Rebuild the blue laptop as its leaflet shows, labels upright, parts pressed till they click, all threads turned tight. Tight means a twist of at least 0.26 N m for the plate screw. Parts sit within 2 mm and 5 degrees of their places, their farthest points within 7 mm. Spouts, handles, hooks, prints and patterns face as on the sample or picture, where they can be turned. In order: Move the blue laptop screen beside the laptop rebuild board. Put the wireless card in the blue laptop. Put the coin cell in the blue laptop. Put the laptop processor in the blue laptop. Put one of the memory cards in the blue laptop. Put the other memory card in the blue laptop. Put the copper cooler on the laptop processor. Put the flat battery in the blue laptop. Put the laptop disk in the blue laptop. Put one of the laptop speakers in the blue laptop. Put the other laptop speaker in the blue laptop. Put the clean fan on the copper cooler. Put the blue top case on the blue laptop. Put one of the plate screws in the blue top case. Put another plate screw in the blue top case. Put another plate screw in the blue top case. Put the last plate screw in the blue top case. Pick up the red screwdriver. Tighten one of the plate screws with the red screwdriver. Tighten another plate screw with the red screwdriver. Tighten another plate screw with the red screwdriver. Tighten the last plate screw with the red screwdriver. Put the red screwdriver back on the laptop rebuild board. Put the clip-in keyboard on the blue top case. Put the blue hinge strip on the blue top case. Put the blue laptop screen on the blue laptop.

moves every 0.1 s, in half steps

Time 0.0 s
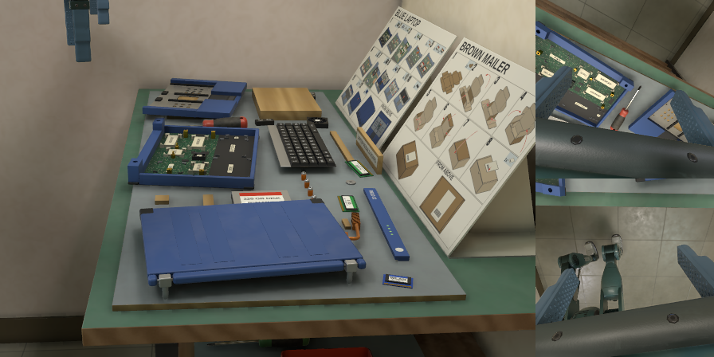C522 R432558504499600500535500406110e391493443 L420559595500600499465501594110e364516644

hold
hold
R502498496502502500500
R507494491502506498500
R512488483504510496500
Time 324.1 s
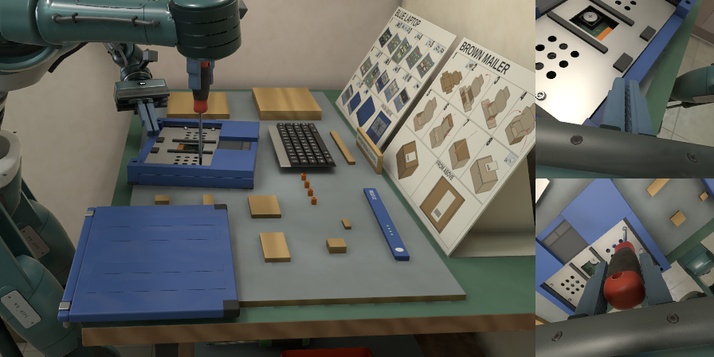C522 R473581551500600499466500406033e482540478 L445618597535556425409502459003e382555689

R502500502500382500500e500500500
R502500502500380500500e498486498
R500498502500388500500
R500500500500430502500e498494496
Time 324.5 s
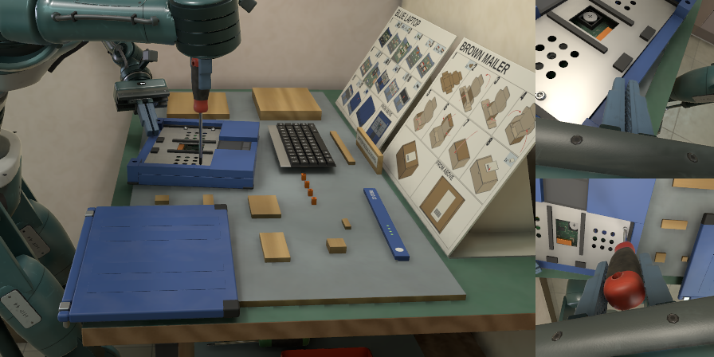C522 R473581551500600500546500411033e482539478 L444618597535556425409502459003e382555689

R502500500500474502500
R502498500500496500500
R500498502
hold
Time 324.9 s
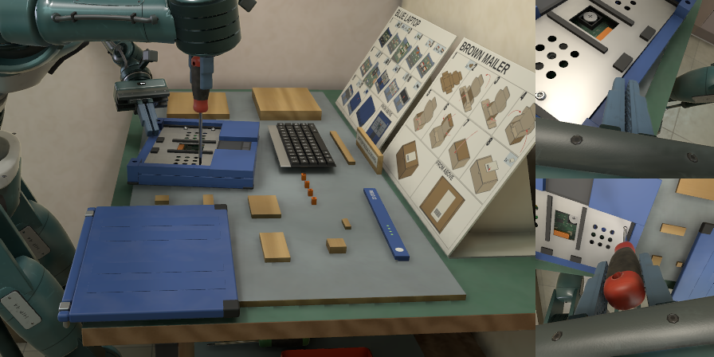C522 R473581551500600500550500413033e482539478 L444618597535556425409502459003e382555690

R502508502
R504514500500508500500
R502512500500548500500
R500506498502592500500
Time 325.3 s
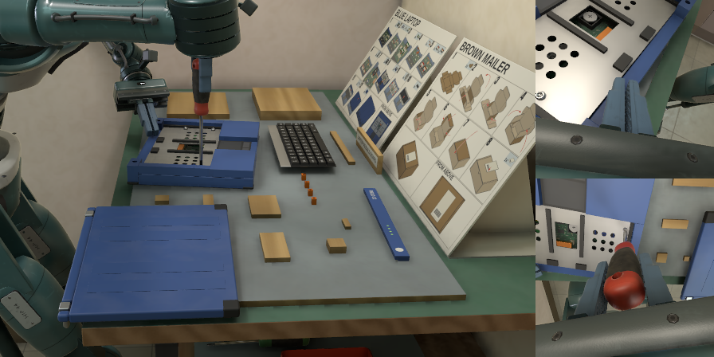C522 R473582551500600500528500404033e482539478 L444618597535556425409502459003e382555690

R500506498502616500500
R500506498502622502500
R500506500500622502500
R500506500500620500500e498486498
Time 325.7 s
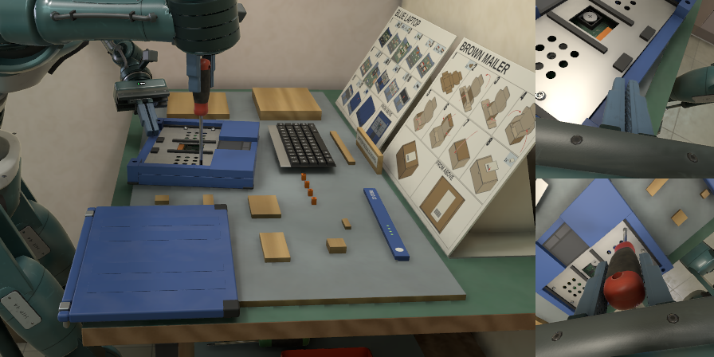C522 R473582551500600500444500417033e482538477 L444618597535556425409502459003e382555690

R498506500502620500500
R498506500502622500500
R500506500502622500500
R500506502502620500500
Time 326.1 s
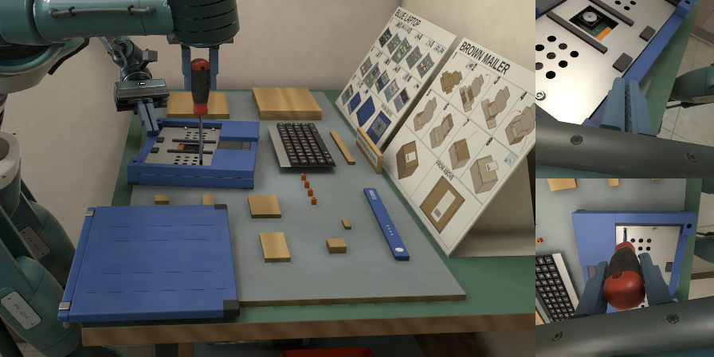C522 R472582551500600499401500490033e481536477 L444618597535556425409502459003e382555690

R500506502502620500500
R500506502502620500500e498490500
R500506504502622500500
R500506504502622500500
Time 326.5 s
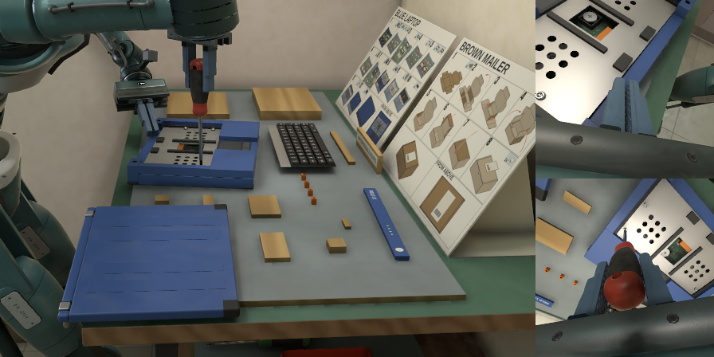C522 R472582551500600499429500570033e481533477 L444618597535556425409502459003e382555690

R500506504502622500500e498488502
R500506504502622500500
R502506504502622500500
R502506504502620500500
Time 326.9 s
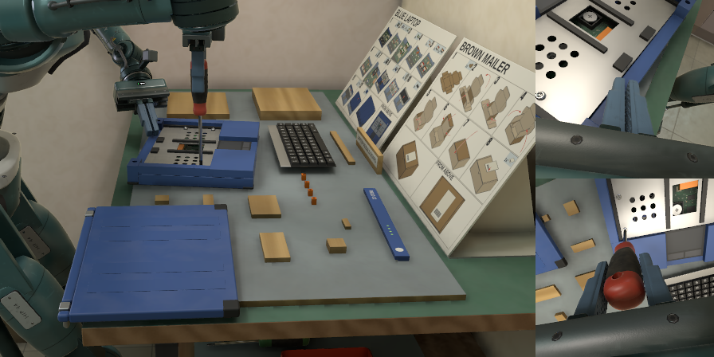C522 R472582551500600499509501600033e481531477 L444618597535556425409502459003e382555690

R502504504502620500500e496484498
R504504502502620500500
R504504502502622500500
R504504502502612500500
